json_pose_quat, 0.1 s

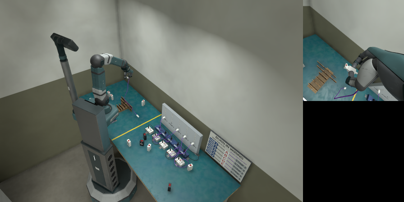R 480 39 448, -10 24 -97, 94 -29 -17, 5, tips 18 31 108, 19 57 110, 6 45 63. Base. Camera -910 -988 1617, 67 37 -65, 49 -87 1
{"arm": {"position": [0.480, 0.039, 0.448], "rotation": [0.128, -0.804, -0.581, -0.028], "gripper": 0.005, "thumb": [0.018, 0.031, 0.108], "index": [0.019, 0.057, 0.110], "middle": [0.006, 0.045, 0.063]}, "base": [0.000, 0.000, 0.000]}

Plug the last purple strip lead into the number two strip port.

{"arm": {"position": [0.477, 0.012, 0.471], "rotation": [0.137, -0.820, -0.555, -0.013], "gripper": 0.000, "thumb": [0.018, 0.037, 0.103], "index": [0.021, 0.043, 0.101], "middle": [0.006, 0.045, 0.064]}}
